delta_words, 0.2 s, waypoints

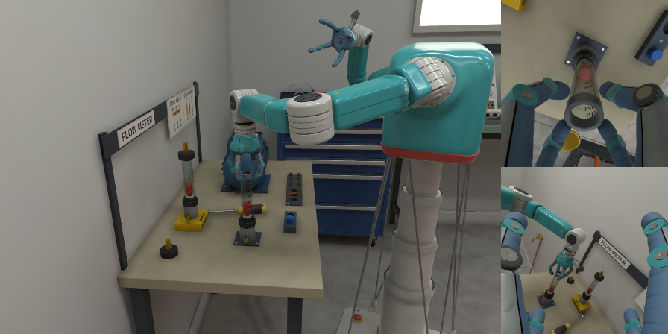R 256 61 1316, -68 7 -73, -67 34 66, 126, tips 0 -73 123, 72 0 123, 0 72 123, -72 0 123. L -22 411 1035, -1 100 -1, 46 1 89, 44, tips 0 28 123, 28 0 123, 0 -29 123, -28 0 123. Base. Camera 628, -1 35 94, 100 2 0

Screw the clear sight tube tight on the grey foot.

R right 0 L left 1 up 1 ccw 29 close 1t500500500i500500500m500501500r501500500 B500500500
